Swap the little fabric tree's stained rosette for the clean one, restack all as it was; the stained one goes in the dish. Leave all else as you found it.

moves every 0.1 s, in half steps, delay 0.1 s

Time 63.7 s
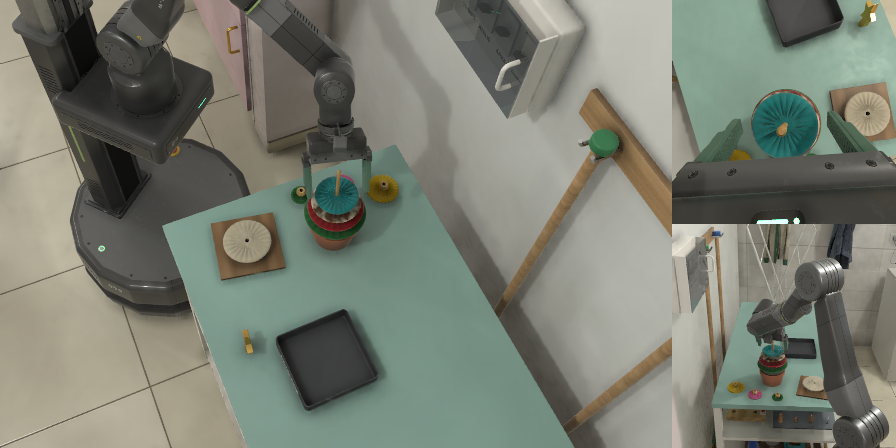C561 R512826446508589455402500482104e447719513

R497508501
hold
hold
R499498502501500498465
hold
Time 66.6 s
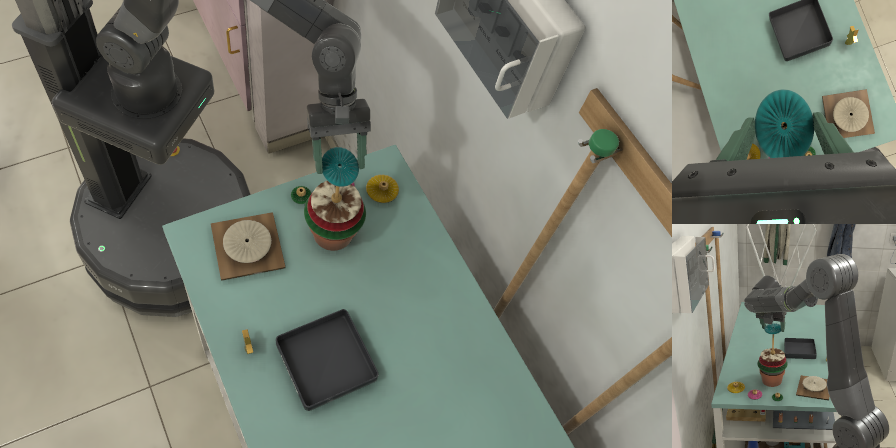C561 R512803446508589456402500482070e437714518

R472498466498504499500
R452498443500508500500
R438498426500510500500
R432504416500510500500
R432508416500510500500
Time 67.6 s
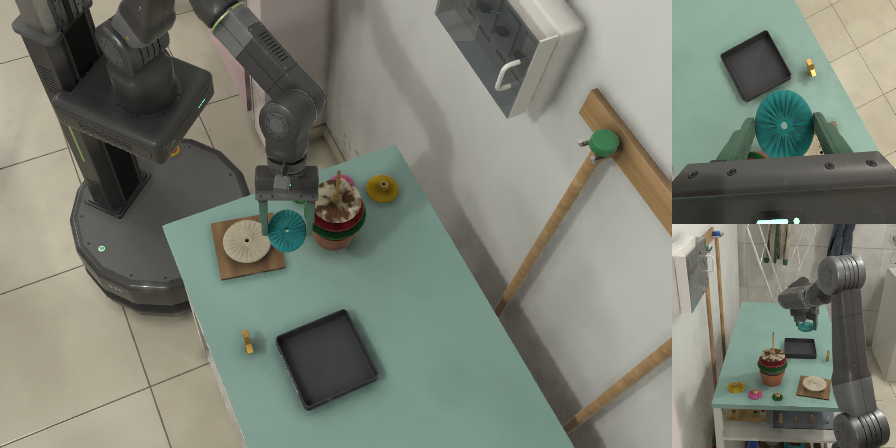C561 R487812412502589455400501498070e435717502

R467590462
R476600475
R484602483
R493604492
R496604498
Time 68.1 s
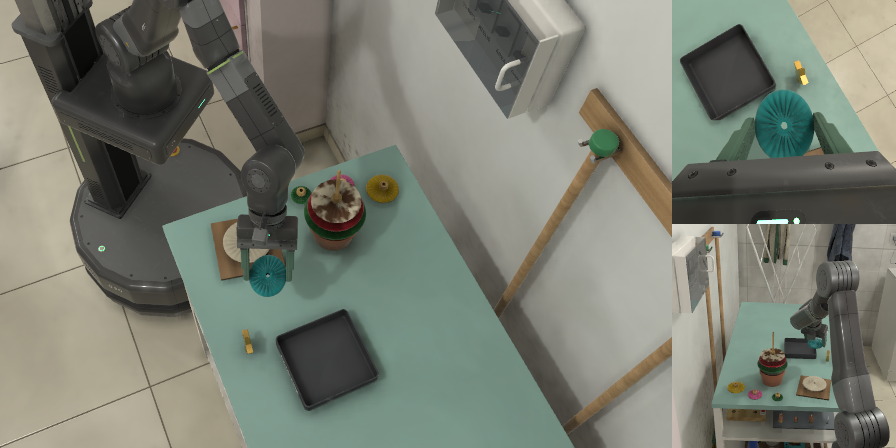C561 R479837401500589455400500500070e442726488

R497606501
R499600502500500500500
R500578504
R498550504
R498524504
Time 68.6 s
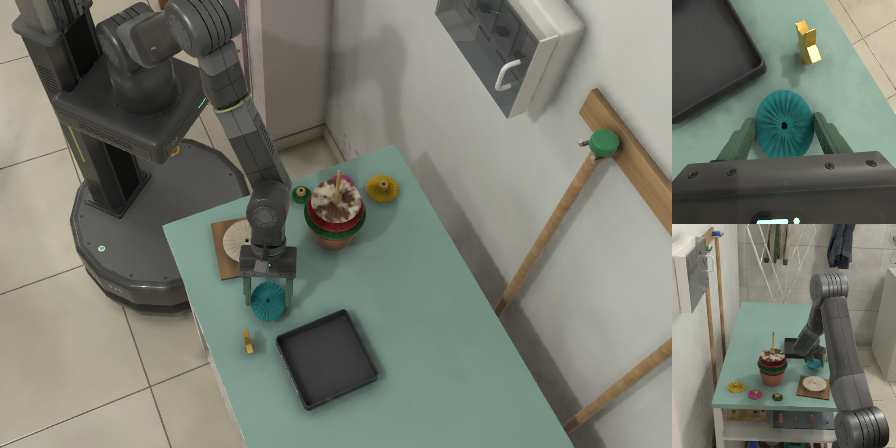C561 R479864401500589455400500500070e451739475

R499508502500500500534
hold
hold
R499498502
hold
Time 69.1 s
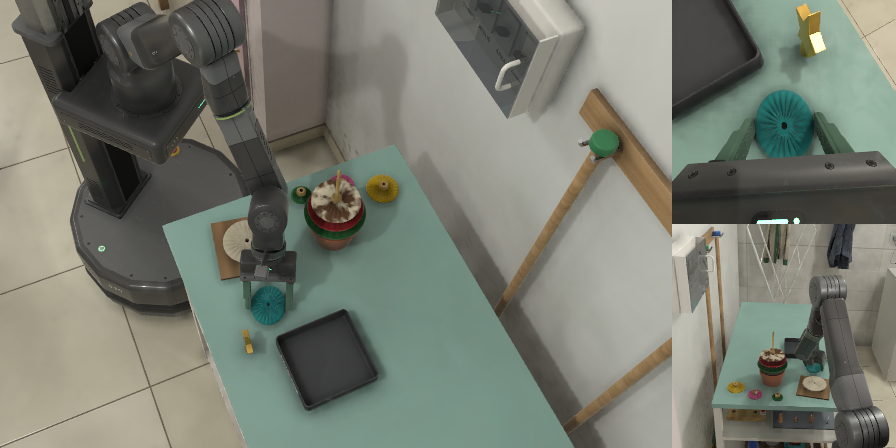C561 R478868401500589455400500500083e452741473

hold
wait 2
R499476502
R499450502
R500420504
R501400507500500500460
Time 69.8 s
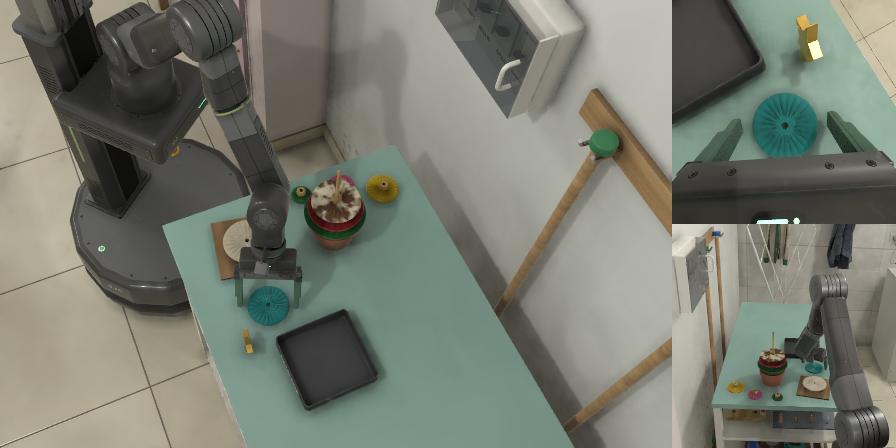C561 R479863401500589455400500500104e450738476

R505388509500500500460
R506386510500500500460
R508388515
R511390519500502500460
R517390524500502500460
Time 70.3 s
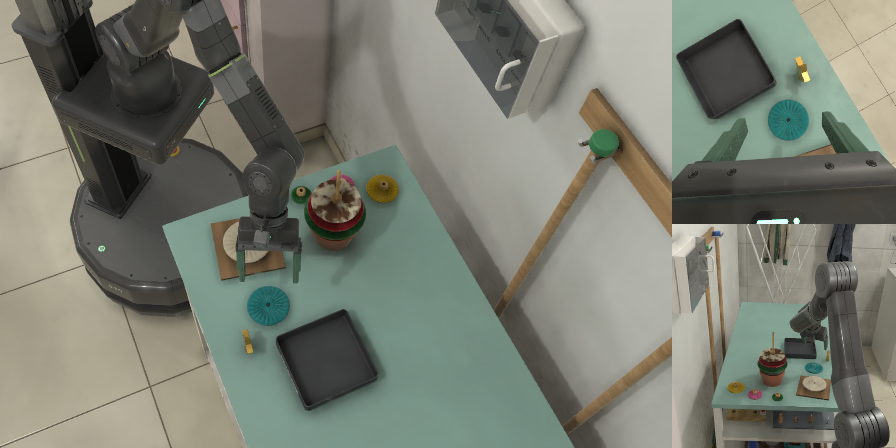C561 R480834403500589455400500500081e441724490

R521394530500500500473
R528400543500496500500
R538410554500492500500
R550430566499488502500
R558452577500488500500
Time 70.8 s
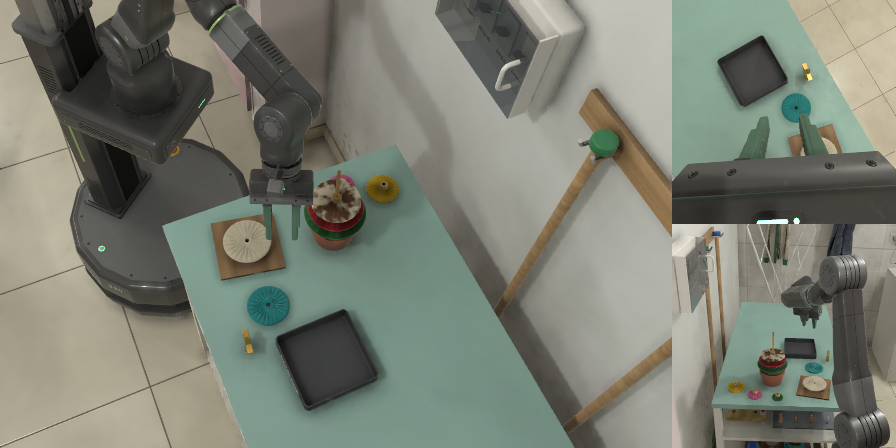C561 R487807413502589455400500497036e434716504

R563476586500488500500
R565492590500488500500
R567500590500488500500
R565504587500488500500
R551508569501492498500
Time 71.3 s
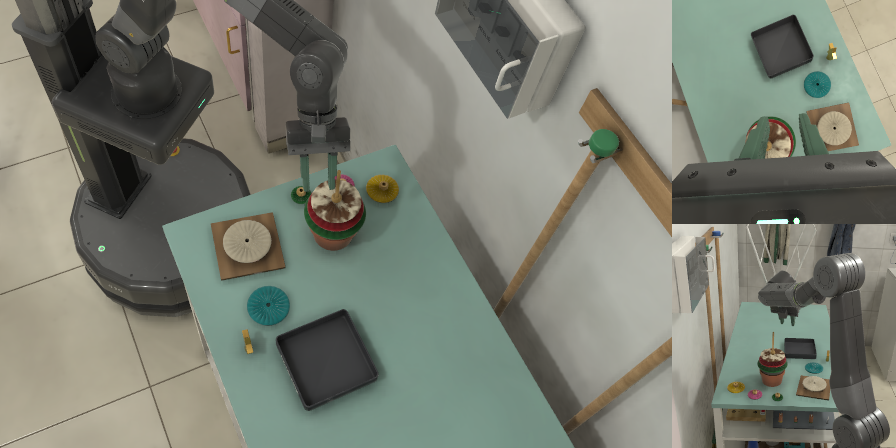C561 R504801435506589455401500486036e434713515

R533510547
R515506523
hold
hold
hold
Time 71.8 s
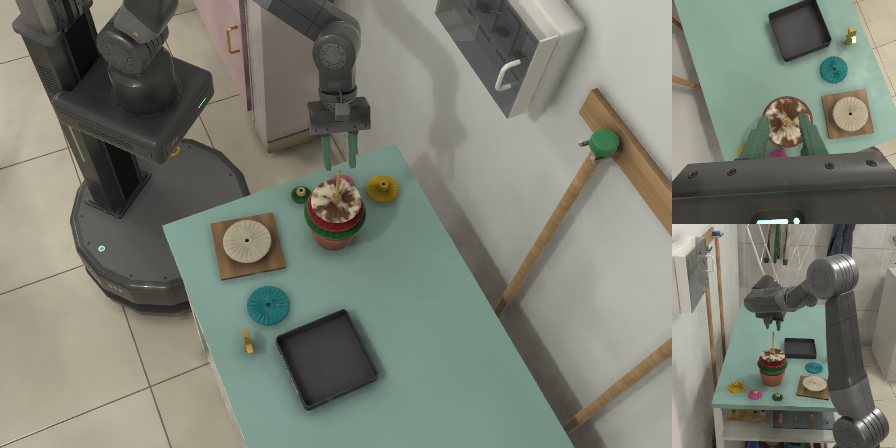C561 R512803446508589455402500483036e436713518

hold
R498510499
R498526499
R498546499
R497560501
